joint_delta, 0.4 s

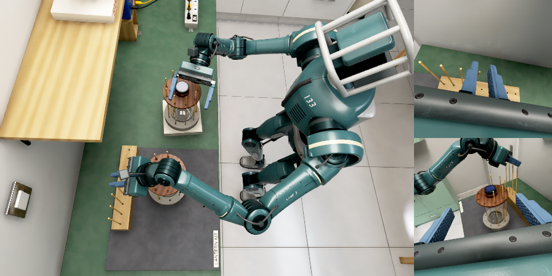R joints 60 13 -34 96 -98 65 -20, 512 72 1206, 20 94 -28, 98 -21 0, 110. L joints 74 40 -48 73 -134 65 23, 720 330 1140, 81 1 -59, 1 -100 0, 18. Torso joints 426. Base. Camera 499 523 1972, -6 -39 -92, -100 -4 9

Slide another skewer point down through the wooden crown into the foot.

L501500501493499494497500 B500500500
